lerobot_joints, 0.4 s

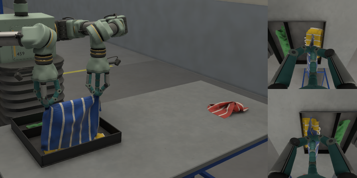R joints 100 21 -91 75 -120 115 46, 583 -110 211, 0 0 -100, -86 51 0, 2, tips 0 -5 146, 6 7 146, -10 6 143. L joints 101 19 -95 74 -116 112 47, 582 102 211, 0 0 -100, 87 50 0, 0, tips 0 4 146, 6 -8 146, -7 -1 141. Torso joints 394. Base. Camera 1595 -492 655, -75 57 -34, 59 80 4
{"right_j1.pos": 99.5, "right_j2.pos": 20.7, "right_j3.pos": -91.4, "right_j4.pos": 74.5, "right_j5.pos": -120.3, "right_j6.pos": 115.0, "right_j7.pos": 46.2, "right_grip.pos": 1, "right_thumb_x.pos": 0.0, "right_thumb_y.pos": -5.1, "right_thumb_z.pos": 146.0, "right_index_x.pos": 6.5, "right_index_y.pos": 7.2, "right_index_z.pos": 146.0, "right_middle_x.pos": -9.9, "right_middle_y.pos": 6.2, "right_middle_z.pos": 142.6, "left_j1.pos": 101.5, "left_j2.pos": 19.4, "left_j3.pos": -95.2, "left_j4.pos": 73.8, "left_j5.pos": -115.9, "left_j6.pos": 111.6, "left_j7.pos": 47.4, "left_grip.pos": 0, "left_thumb_x.pos": 0.0, "left_thumb_y.pos": 4.2, "left_thumb_z.pos": 145.8, "left_index_x.pos": 6.1, "left_index_y.pos": -8.3, "left_index_z.pos": 145.9, "left_middle_x.pos": -7.5, "left_middle_y.pos": -1.1, "left_middle_z.pos": 141.2, "t1.pos": 394.3, "forward.pos": 0.0, "left.pos": 0.0, "turn_left.pos": 0.0}

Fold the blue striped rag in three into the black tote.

{"right_j1.pos": 97.6, "right_j2.pos": 24.1, "right_j3.pos": -90.0, "right_j4.pos": 84.6, "right_j5.pos": -121.2, "right_j6.pos": 114.2, "right_j7.pos": 53.3, "right_grip.pos": 16, "right_thumb_x.pos": 0.0, "right_thumb_y.pos": 19.6, "right_thumb_z.pos": 128.8, "right_index_x.pos": -22.1, "right_index_y.pos": -13.3, "right_index_z.pos": 119.8, "right_middle_x.pos": 11.7, "right_middle_y.pos": -6.8, "right_middle_z.pos": 125.7, "left_j1.pos": 99.8, "left_j2.pos": 22.9, "left_j3.pos": -93.9, "left_j4.pos": 84.0, "left_j5.pos": -117.0, "left_j6.pos": 110.5, "left_j7.pos": 54.9, "left_grip.pos": 17, "left_thumb_x.pos": 0.0, "left_thumb_y.pos": -19.6, "left_thumb_z.pos": 128.8, "left_index_x.pos": -22.5, "left_index_y.pos": 12.7, "left_index_z.pos": 120.7, "left_middle_x.pos": 12.3, "left_middle_y.pos": 7.2, "left_middle_z.pos": 126.1, "t1.pos": 394.3, "forward.pos": 0.0, "left.pos": 0.2, "turn_left.pos": 0.0}
